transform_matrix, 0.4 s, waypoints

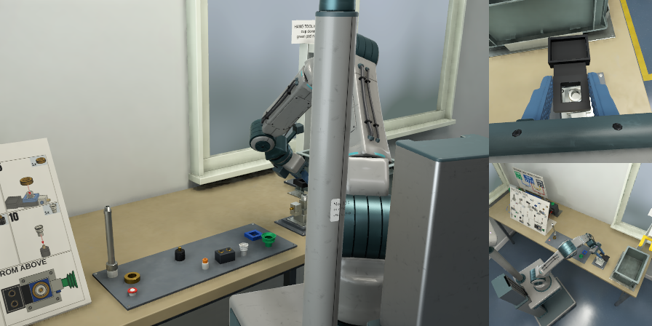R 618 -144 137, 24 -68 -69, -95 -30 -4, 39. Base. Camera -665 463 610, 91 -30 -29, -31 -95 1
matrix: 0.176 -0.953 0.245 0.618 -0.670 -0.298 -0.680 -0.144 0.721 -0.045 -0.691 0.137; gripper: 0.039
base: 0.000 0.000 0.000

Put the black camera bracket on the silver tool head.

matrix: 0.232 -0.937 0.261 0.619 -0.616 -0.349 -0.707 -0.150 0.753 0.003 -0.658 0.120; gripper: 0.000
